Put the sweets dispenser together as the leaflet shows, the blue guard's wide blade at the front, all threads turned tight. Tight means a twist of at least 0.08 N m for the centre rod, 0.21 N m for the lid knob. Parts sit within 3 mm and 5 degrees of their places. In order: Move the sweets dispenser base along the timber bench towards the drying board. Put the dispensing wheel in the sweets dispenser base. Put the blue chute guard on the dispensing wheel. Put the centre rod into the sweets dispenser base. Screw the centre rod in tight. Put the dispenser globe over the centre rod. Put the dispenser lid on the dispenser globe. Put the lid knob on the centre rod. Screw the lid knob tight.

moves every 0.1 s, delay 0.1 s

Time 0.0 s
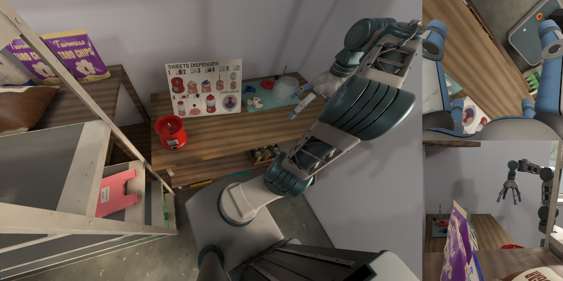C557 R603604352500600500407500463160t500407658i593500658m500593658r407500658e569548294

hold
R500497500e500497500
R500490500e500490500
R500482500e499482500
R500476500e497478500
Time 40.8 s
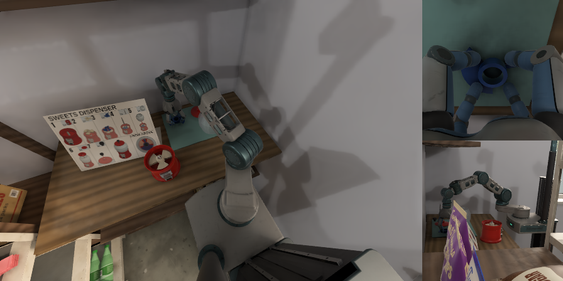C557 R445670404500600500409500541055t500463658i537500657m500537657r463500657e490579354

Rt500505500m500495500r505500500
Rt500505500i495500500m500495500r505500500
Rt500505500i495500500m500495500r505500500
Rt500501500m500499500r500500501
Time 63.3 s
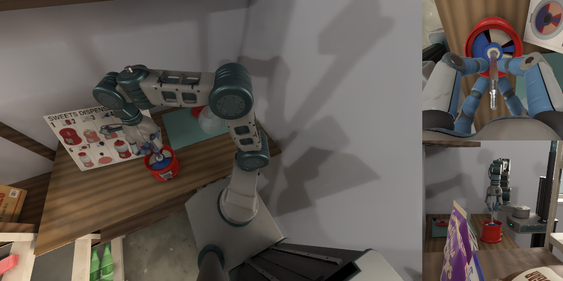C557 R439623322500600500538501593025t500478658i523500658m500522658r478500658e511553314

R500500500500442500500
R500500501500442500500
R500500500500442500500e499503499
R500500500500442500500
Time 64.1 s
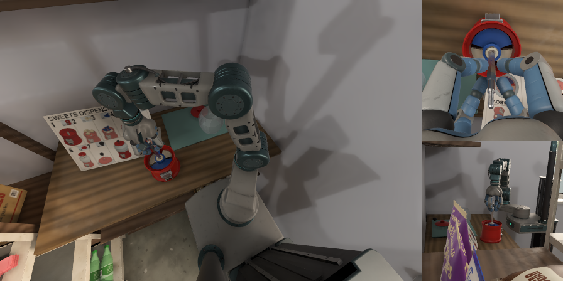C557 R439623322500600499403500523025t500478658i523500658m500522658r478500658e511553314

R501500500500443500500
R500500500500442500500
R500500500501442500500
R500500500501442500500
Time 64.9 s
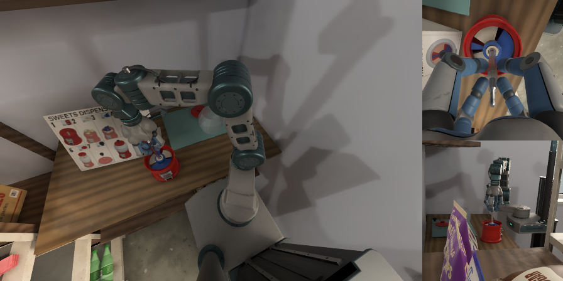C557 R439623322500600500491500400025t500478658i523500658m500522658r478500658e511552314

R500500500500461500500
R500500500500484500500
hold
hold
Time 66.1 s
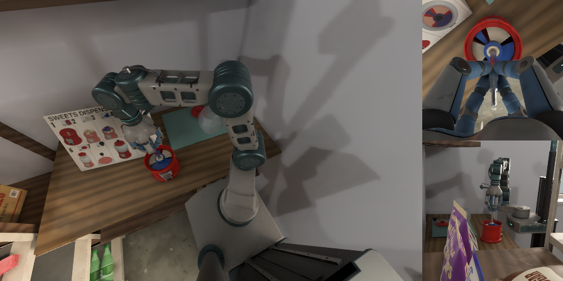C557 R439623322500600500545500411012t500484658i517500658m500515659r487500659e511552314

R500500500t500515494i483500491m500484491r515500491
Rt500518492i476500487m500478487r521500486
Rm500478487
hold
R500500499500501500500
R500500500500519500500
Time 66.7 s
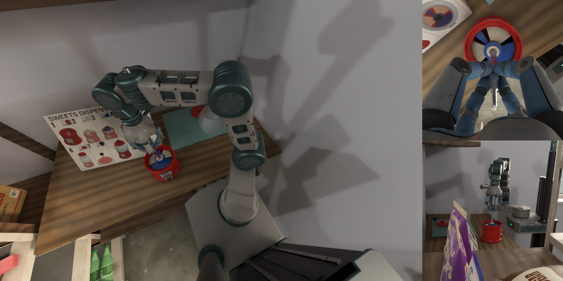C557 R439623322500600500545500411008t500487658i515500658m500514658r489500657e511552314

R500500500500542500500t500516491i476500486m501477486r521500487
R501500499500555500500t500518490i473500484m501475484r523500485
R501500499500557500500t500520488i471500481m501472481r526500482
R501500499500557500500t500521487i470500480m501471480r527500480
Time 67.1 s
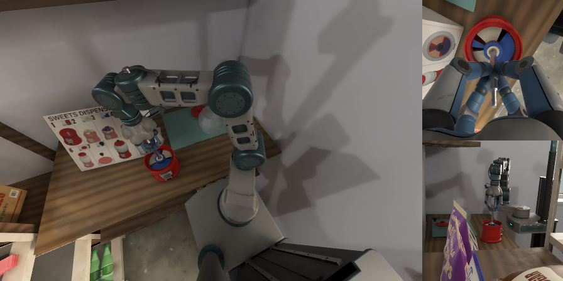C557 R439623322500600500485500401008t500486658i515500658m500513658r489500657e511552314

R500500498500558500500t500521488r527500481e500504499
R500499498500558500500m501471480
R500499497500558500500
R500500497500558500500
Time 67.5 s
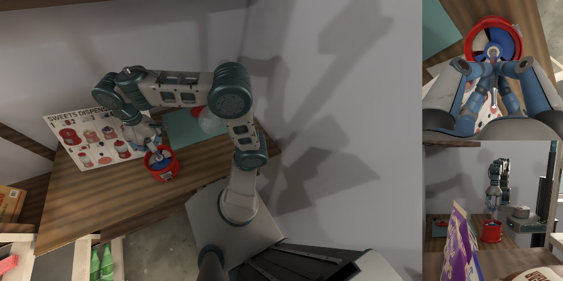C557 R439623322501600500415501447007t500487658i515500657m500513657r489500657e510553314

R500500497500557500500
R499500497499557500500
R499500497499557501500
R498500497500557501500i470499480m501471480r527499481
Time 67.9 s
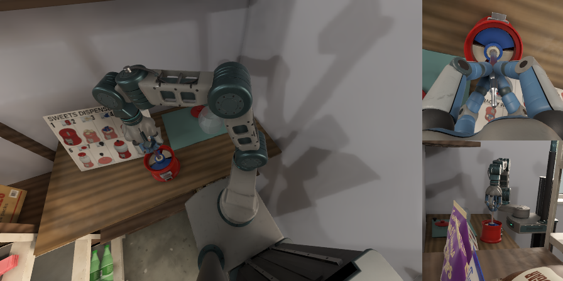C557 R440623322501600499404501529007t500487658i515500657m500513657r489500657e510553314

R498499497500557500500i470499480m501471480r527499481e500503499
R497500497500558500500i470499480m501471480r527499481
R498500498500558501500i470499480m501471480r527499481
R497500498500557501500i470499480m502471480r527499481
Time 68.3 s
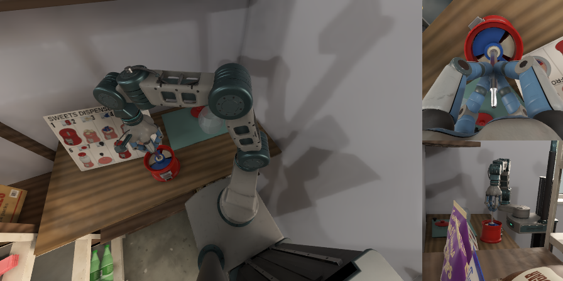C557 R440623322501600500459501591007t500487658i515500657m500513657r489500657e510553314

R496500498500557501500i470499480m502471480r527499481
R496500498500558501500i470499480m502471480r527499481
R496500499500558501500i470499480m502471480r527499481e500502499
R496500499500558500500i470499480m502471480r527499481e499503499
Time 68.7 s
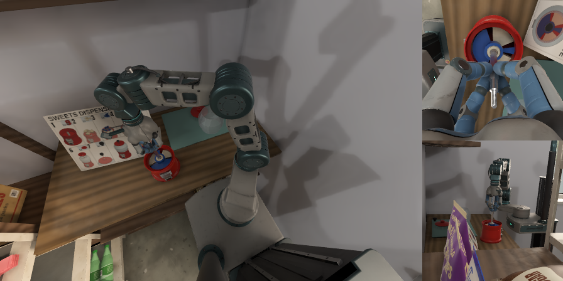C557 R440623322500600500542500591007t500487658i515500657m500513657r489500657e511553314

R497500500500558500500i470499480m502471480r527499481e500503499
R497500500500558501500i470499480m502471480r527499481
R497500500501556501500i470499481m502471480r527499481
R498500500500538500500i470499480m502471480r527499481
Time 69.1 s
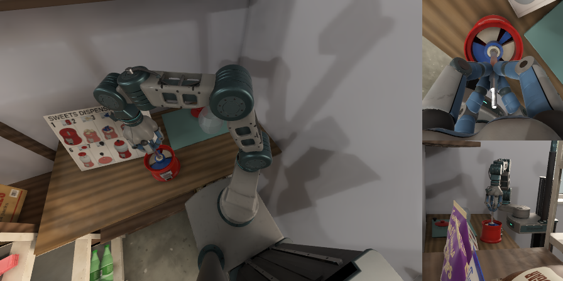C557 R440623322500600500596500527007t500487658i515500657m500513657r489500657e511554314

R498500501500516500500i470499480m502471480r527499481
Ri470499480m502471480r527499481
Rt501520489i470499481m502471480r527499481
Rt501517491i474499484m502475484r523499485
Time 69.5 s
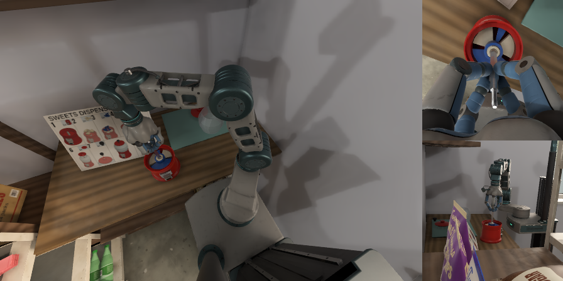C557 R440623322500600500600500503007t500487658i515500657m500513657r489500657e511554313

Rt500507496i489500494m501489494r510500494
Rt500499500i501500500m500501500r499500500
Rt500497500i503500500m500503500r497500500
Rt500496500i504500500m500504500r496500500
R499500501t500492499i508500499m500508499r490500499
Rt500493500i505500500m500507499r490500500
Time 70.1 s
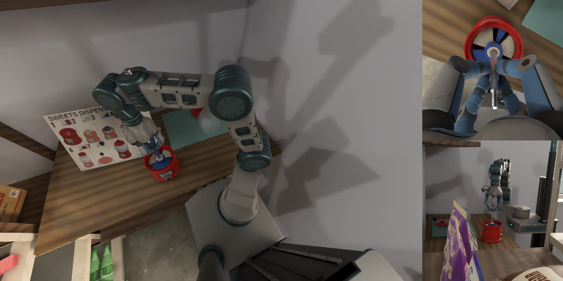C557 R439623322500600500600500504016t500483658i519500658m500518658r485500657e511554313

Rt500496500i502500500m500504499r494500500
R500500500500498500500m500501500
R500500500500481500500
R501500500500458500500
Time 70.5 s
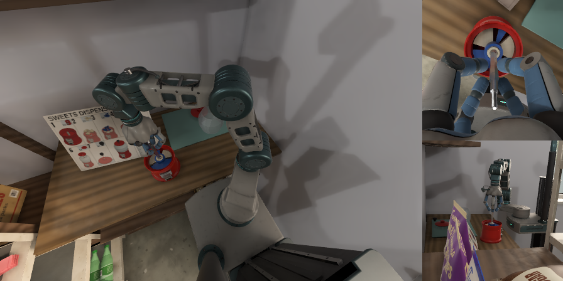C557 R439623322500600500600500508026t500477657i523500658m500523657r478500657e511554313

R501500500500445500500
R500500501500443500500
R500500501500443500500e500502500
R500499500500442500500
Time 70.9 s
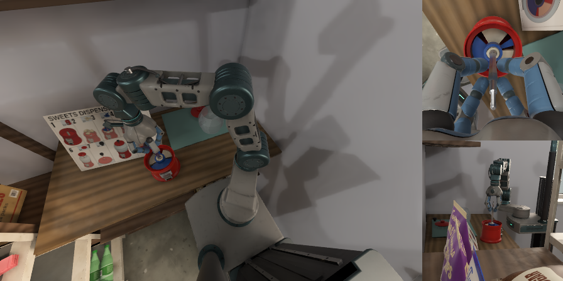C557 R439623322500600500565500576026t500477657i523500657m500523657r478500657e511553314

R501499500500442500500
R500500500500442500500
R500501500500442499500
R500500500500442499500
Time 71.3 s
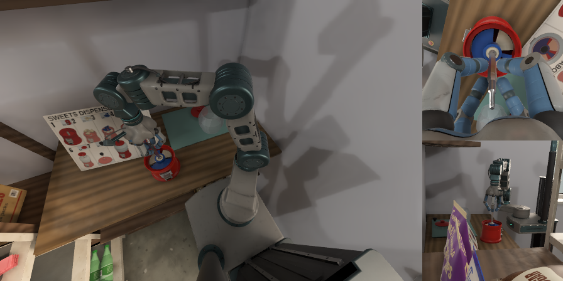C557 R440623322500600500484500599026t500477657i523500657m500523657r478500657e511553314

R500500500500442500500
R500500500500443500500
R500500500500442500500e499502499
R500500500500442500500
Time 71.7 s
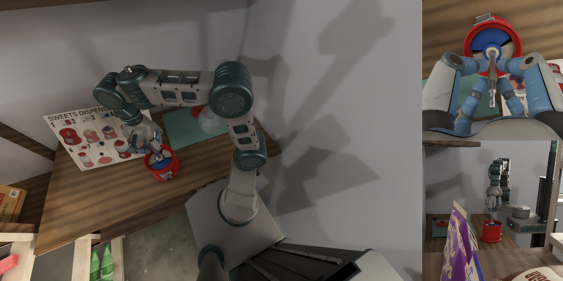C557 R439623322500600500415500553026t500477657i523500657m500523657r478500657e511552314

R501500500500442500500
R500500500500442500500
R499500500500442500500
R500500500500443500500
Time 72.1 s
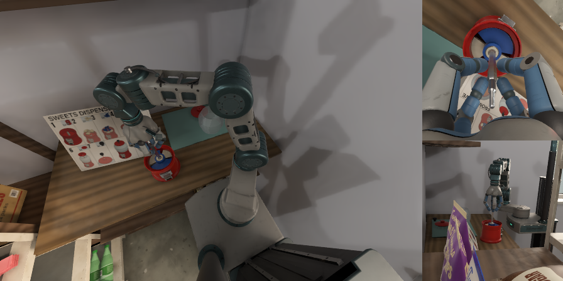C557 R440623322500600500405500470026t500477657i523500657m500523657r478500657e511553314

R500500499501443500500
R500500500501442500500
R500500500500442500500
R500500500500442500500
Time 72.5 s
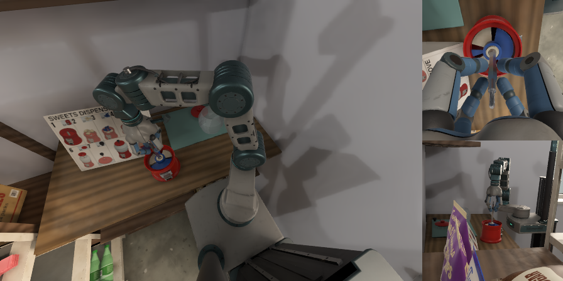C557 R440623322500600500460500408026t500477657i523500657m500523657r478500657e511552314

R500499500500442500500e501503499
R500499500500444500500
R501500500500462500500
R500500500500484500500
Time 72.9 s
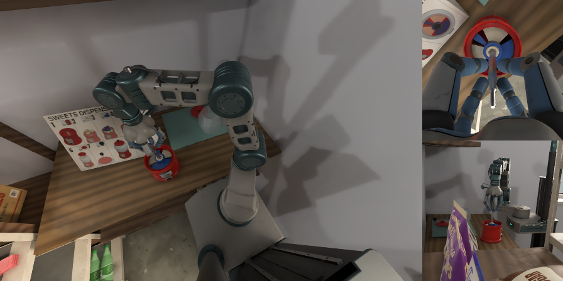C557 R439623322500600500540500408026t500477657i523500657m500523657r478500657e511552314

hold
hold
Rt500503500i496500500m500497500r503500500
Rt500505500i495500500m500495500r505500500
Rt500505500i495500500
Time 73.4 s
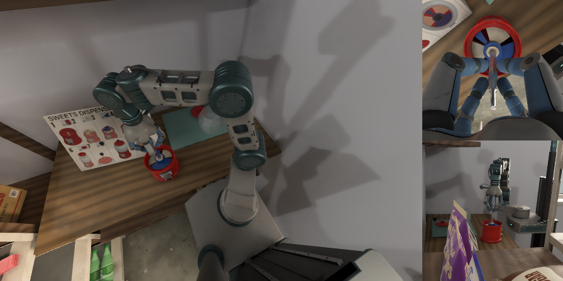C557 R440623322500600500546500411025t500478657i522500658m500522657r478500657e511552314

Rt500505500i495500500m500495500r505500500
Rt500505500i495500500m500495500r505500500
Rt500505500i495500500m500495500r505500500
Rt500500499i499500500m500495500r505500500
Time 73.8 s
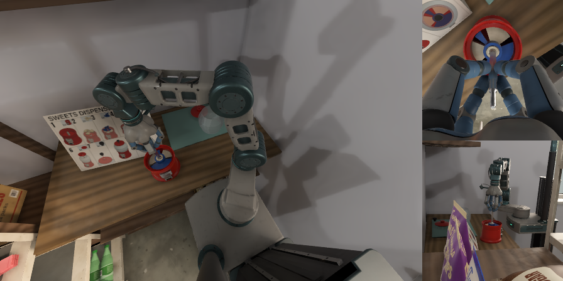C557 R440623322500600500546500411013t500484658i516500658m500516657r484500657e511552314

Rt500503498i495500497m500496498r503500498
Rt500511494i484500491m500486492r514500492
Rt500516492i477500486m500479487r520500487
Ri478500487m500480488
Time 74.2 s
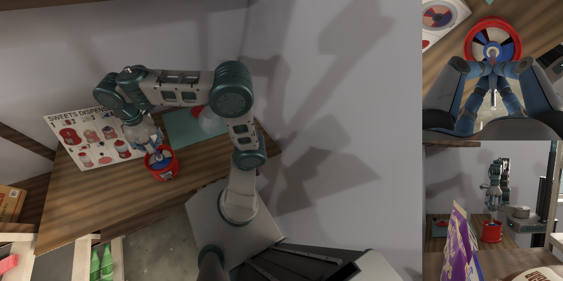C557 R440623322500600500546500411009t500486657i514500657m500514657r487500657e511552314

hold
R500500500500502501500i479500488
R500500500500519500500
R500500500500542500500
R500500500500554500500t500516492i476500486m500478486r521500487
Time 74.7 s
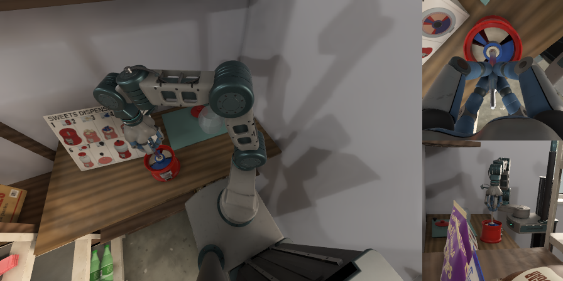C557 R439623322500600500527500404008t500486657i514500657m500514657r487500657e511552314

R500500500500557500500t500517490i474500483m500475484r524500485
R500500500500558500500t500519488i471500481m500473481r527500482
R500500499500558500500
R500500499500558500500t500519489
